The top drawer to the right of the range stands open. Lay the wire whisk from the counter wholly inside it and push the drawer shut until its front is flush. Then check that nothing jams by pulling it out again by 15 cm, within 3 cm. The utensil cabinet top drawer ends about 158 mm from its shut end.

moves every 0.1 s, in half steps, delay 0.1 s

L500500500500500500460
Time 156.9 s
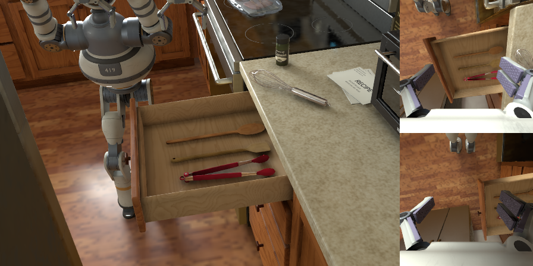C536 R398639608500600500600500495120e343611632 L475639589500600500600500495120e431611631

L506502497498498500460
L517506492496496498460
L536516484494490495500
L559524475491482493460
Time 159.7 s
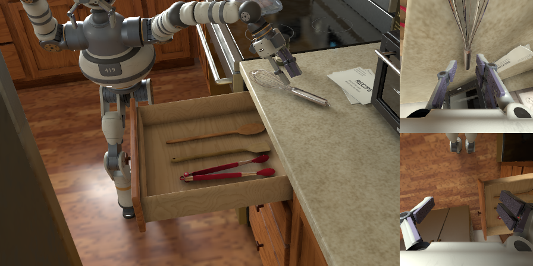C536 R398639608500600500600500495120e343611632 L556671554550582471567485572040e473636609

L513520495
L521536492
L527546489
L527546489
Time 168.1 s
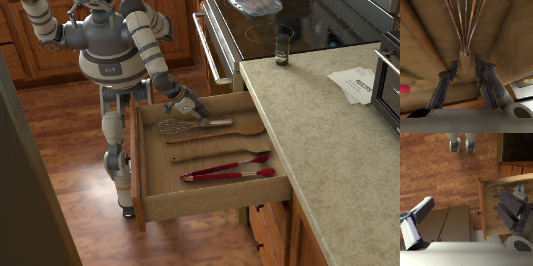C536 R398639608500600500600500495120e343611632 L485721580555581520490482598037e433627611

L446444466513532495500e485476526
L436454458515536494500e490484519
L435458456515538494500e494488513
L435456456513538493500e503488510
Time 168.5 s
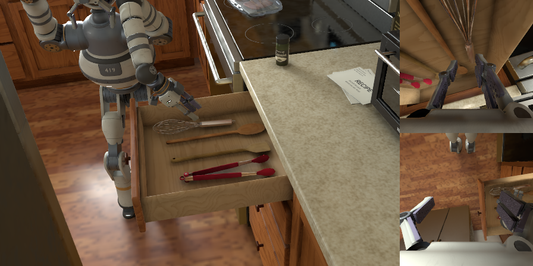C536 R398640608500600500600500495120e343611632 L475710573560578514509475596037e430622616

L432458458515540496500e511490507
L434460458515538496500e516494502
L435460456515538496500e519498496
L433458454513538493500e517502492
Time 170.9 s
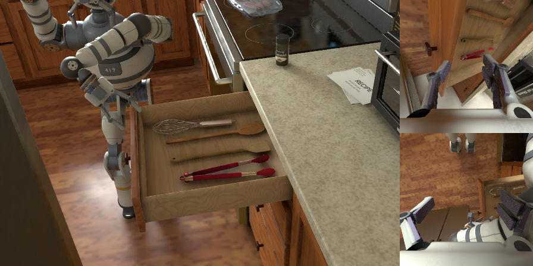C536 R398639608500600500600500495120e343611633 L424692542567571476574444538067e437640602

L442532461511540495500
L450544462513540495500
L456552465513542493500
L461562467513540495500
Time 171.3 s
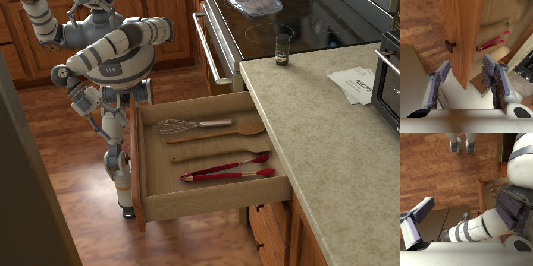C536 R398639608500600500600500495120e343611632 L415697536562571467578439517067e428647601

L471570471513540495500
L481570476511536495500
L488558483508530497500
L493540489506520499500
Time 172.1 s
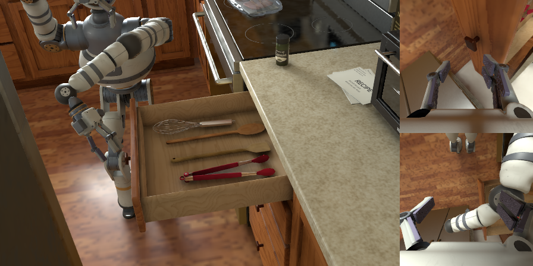C536 R398639608500600500600500495120e343611632 L408714529553572455575436483067e426655599

L502502500
L510506497
L523512495
L536512498498500498500e533498492
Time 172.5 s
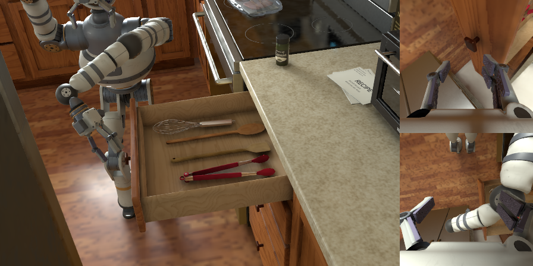C536 R398639608500600500600500495120e343611632 L409715529552573455575436483067e426655599

L548510503497502494500e541488493
L565510509494506483500e551484494
L579516515491510475500
L596520519488510468500
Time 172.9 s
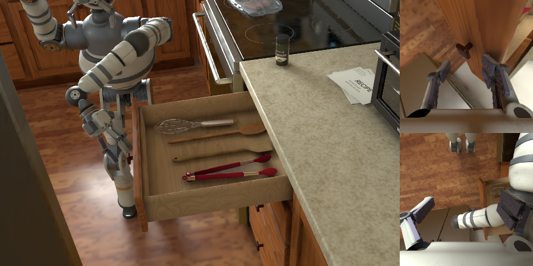C536 R398639608500600500600500495120e343611632 L418717529556567451569430483066e433653597

L602520520486510464500
L608520520486508460500
L609518518488506460500e530502497
L613514517488502460500e531510495
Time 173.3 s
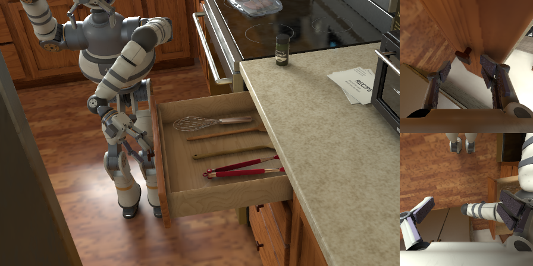C536 R398640608500600500600500495120e343611632 L437720533566547441549414486065e441650597

L615514517488498460500e529520493
L619512518490494461500
L617510517490494463500
L619506516490490465500
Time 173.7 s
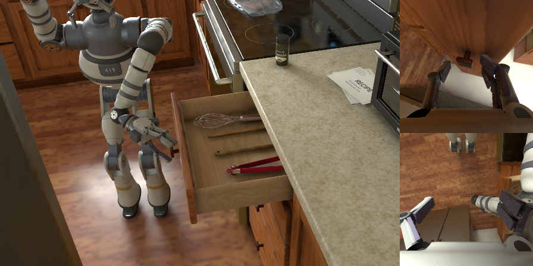C536 R398639608500600500600500495120e343611632 L457723536575525439526404492065e446653596

L619506516490486467500
L617504513491486471500e531538493
L617502515493488475460e541534497
L619500516496490483460e552518502
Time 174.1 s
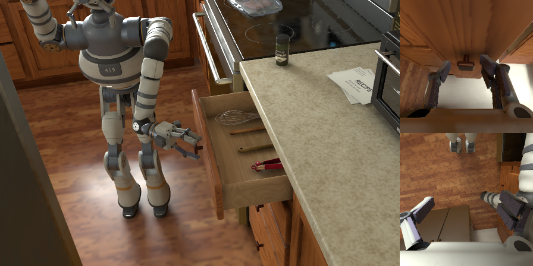C536 R398639608500600500600500495120e343611632 L479724538582505442505400498065e449659595

L617500515497494494460e558502507
L617500515e561496509
L617500515e565492513
L617500515500498502460e563494515
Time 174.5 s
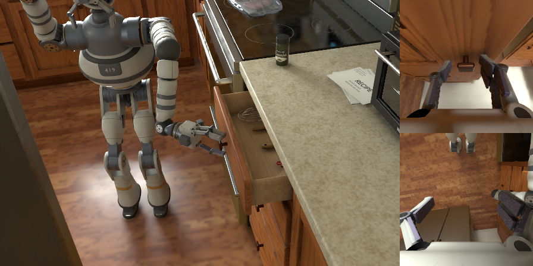C536 R398639608500600500600500495120e343611632 L500723541583499444499400500053e459661596

L613502513500498502460e558498517
L592498508500498502490e549498516
L570498506500498502490
L548498503500498502490
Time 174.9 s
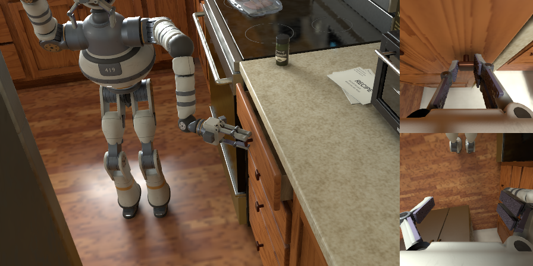C536 R398639608500600500600500495120e343611633 L519724543583500445499400500031e470661599

L540498503
L532498502
L526498501
L504498498
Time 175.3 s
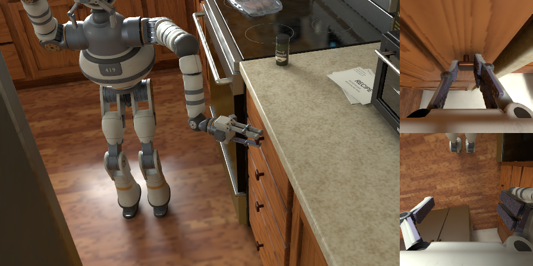C536 R399639608500600500600500495120e343611632 L528724544584500445500400500031e475661600

hold
hold
hold
hold
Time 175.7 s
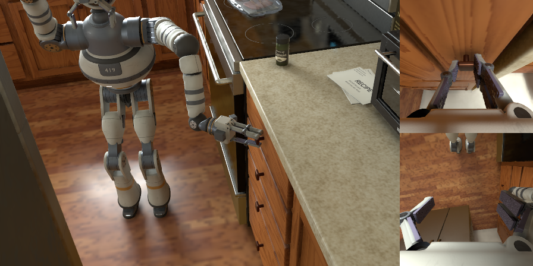C536 R398639608500600500600500495120e343611632 L528724544584500445500400500031e475661600

L492498497
L480498496
L459498493
L435498491
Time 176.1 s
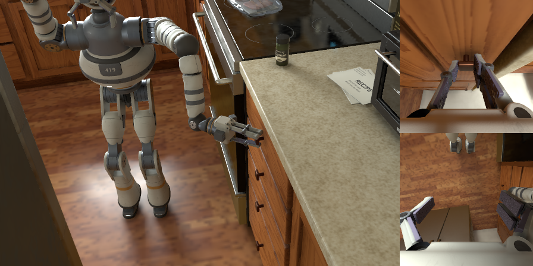C536 R399639608500600500600500495120e343611632 L527724544584500446500400500031e475661600

L403498487
L379498484e449496484
L385498485e449498486
L395498486e451498488
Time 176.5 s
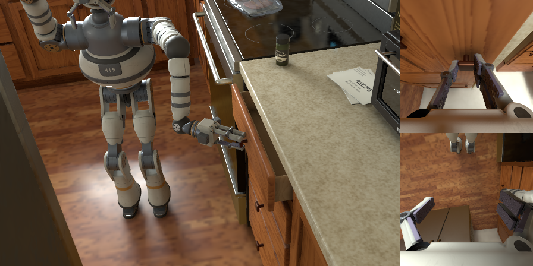C536 R398639607500600500600500495120e343611632 L511724542585500447500400500031e467661598

L401498487e449502488
L405498487e453504491
L429498490
L452498495
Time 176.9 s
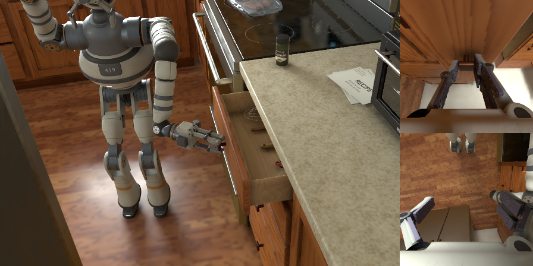C536 R398639608500600500600500495120e343611632 L494724540585500447500400500031e458662595

L476498497
hold
hold
hold
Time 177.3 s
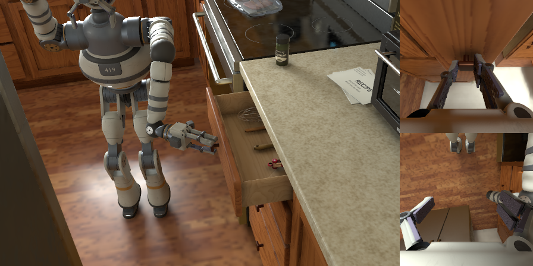C536 R398639608500600500600500495120e343611632 L490724540584500446500400500031e455662595

L498498500500502500535
hold
hold
hold
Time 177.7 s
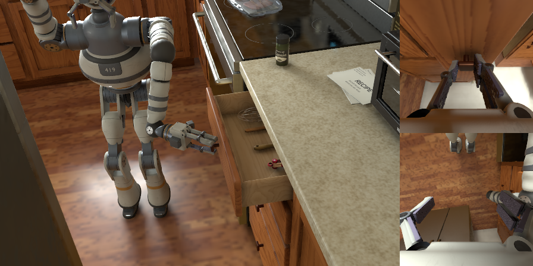C536 R399639608500600500600500495120e343611632 L490724540584500446500400500031e455662595

hold
hold
hold
hold
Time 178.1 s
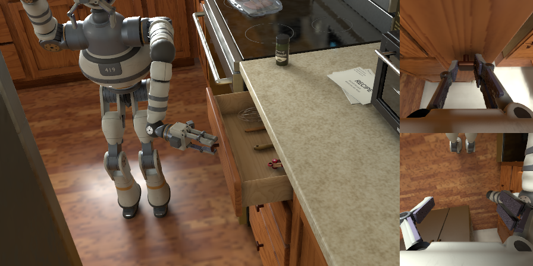C536 R399639608500600500600500495120e343611632 L489724540584500446500400500039e455662595

L500502500
hold
L500500500500500500534
L495500506
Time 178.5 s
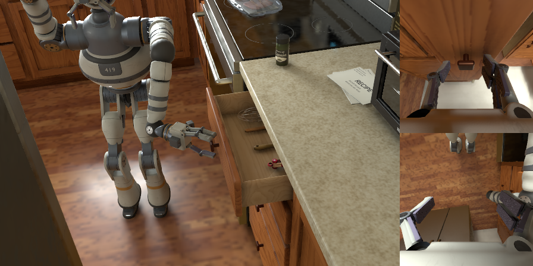C536 R398640608500600500600500495120e343611632 L489724540584500445500400500070e455662595

L486500513
L473500527
L461500538
L455500543
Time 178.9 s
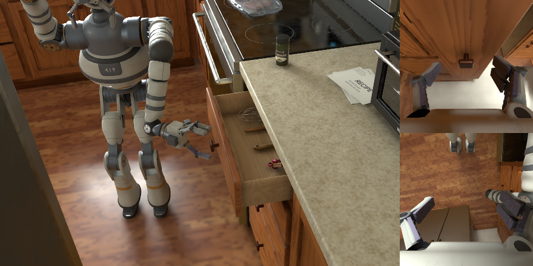C536 R398639608500600500600500495120e343611632 L486724543584500445500400500101e453661595

L455500543500500500500
L466500534e470490501
L477500524e468492500
L489500511e480496500
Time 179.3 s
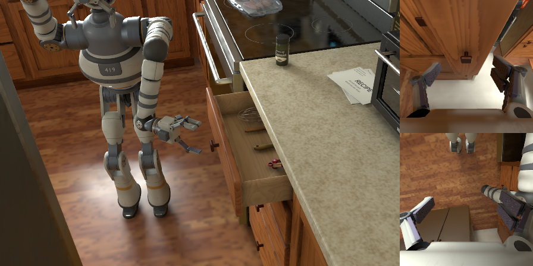C536 R398640608500600500600500495120e343611632 L478724550583500445500400499100e449660595

hold
hold
L500498500
hold
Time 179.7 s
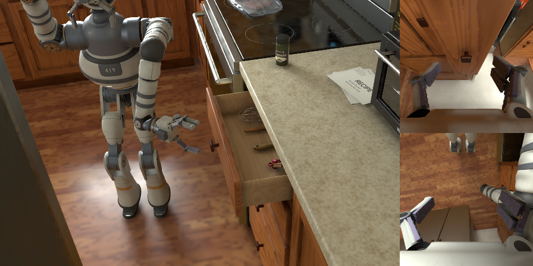C536 R398639608500600500600500495120e343611632 L477724551584500445500400500101e446659595

hold
hold
hold
hold
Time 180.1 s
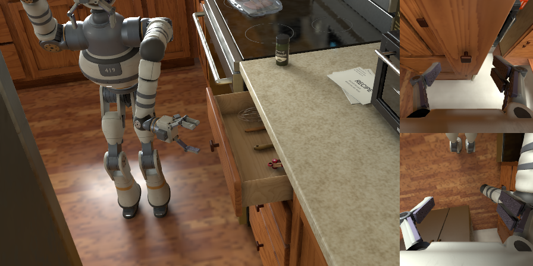C536 R398639608500600500600500495120e343611632 L477724551584500445500400500101e446659595

hold
hold
hold
hold
